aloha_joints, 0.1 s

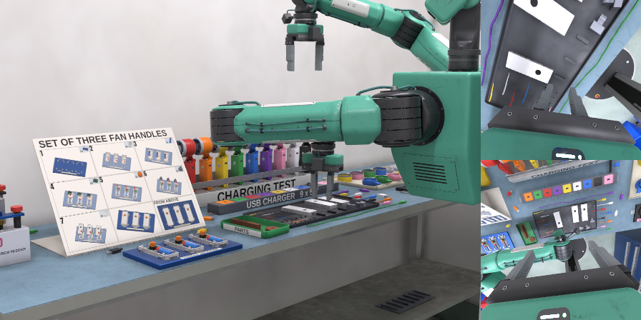R joints 124 10 -88 77 -59 104 -109, 536 35 1236, 0 0 -100, 0 -100 0, 110. L joints 85 26 -93 117 84 -88 20, 455 44 868, 0 1 -100, -94 -33 0, 34. Torso joints 568. Base. Camera -766 1495 1255, 73 -67 -15, -68 -73 0
[1.490, 0.462, -1.625, 2.042, 1.461, -1.534, 0.352, 0.31, 2.158, 0.171, -1.544, 1.343, -1.026, 1.811, -1.895, 1.00, 0.568, 0.000, 0.000, 0.000]

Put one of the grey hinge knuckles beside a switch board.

[1.487, 0.327, -1.625, 1.965, 1.455, -1.529, 0.265, 0.31, 2.156, 0.173, -1.544, 1.347, -1.027, 1.808, -1.893, 1.00, 0.569, 0.000, 0.000, 0.000]
